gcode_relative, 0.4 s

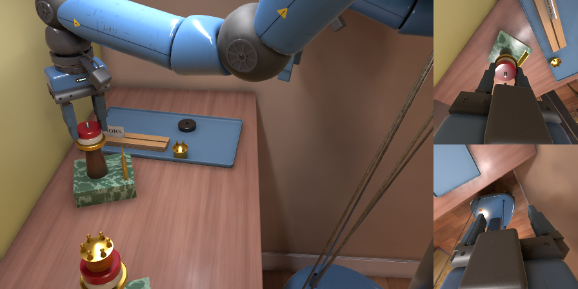R 324 -225 147, 8 0 -100, 0 -100 0, 94. L 609 188 150, 0 0 -100, -57 -82 0, 44. Camera 152 677 561, 30 -75 -58, -93 -38 1

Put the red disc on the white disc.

T2 G91 G1 X0.0 Y0.0 Z0.0 A0.0 B0.0 C0.0 S55.9
